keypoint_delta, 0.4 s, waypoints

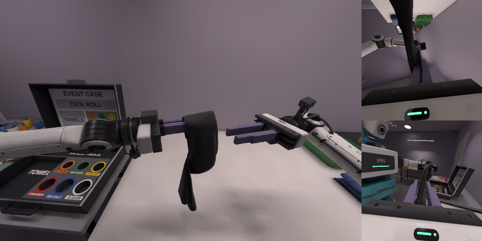R 151 205 271, -97 0 -22, -22 4 97, 28. L 60 170 285, 98 0 22, -22 2 97, 4. Base. Head 12 30. Camera 1393, 0 50 87, 100 0 0

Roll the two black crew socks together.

R536504501501504499500500499 L500500500501500496499500505 B500500500
